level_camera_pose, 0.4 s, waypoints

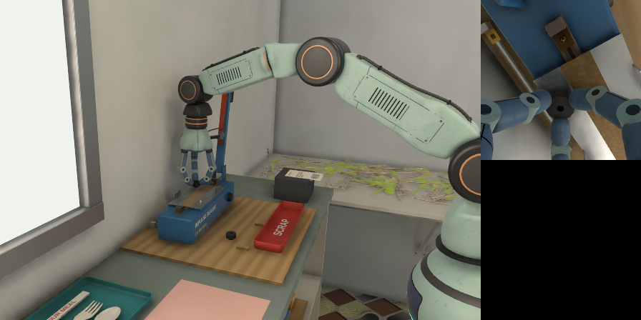R -115 349 1044, -1 100 1, 21 1 -98, 20, tips 0 -18 146, 16 8 146, -16 9 146. Base. Camera 456, 1 27 96, 100 -3 0
R471587511499600501521501402020t500500500i500500500m500500500 B500500500

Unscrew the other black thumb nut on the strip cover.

R471587511499600501447501415026t500497500i502502500m497501500
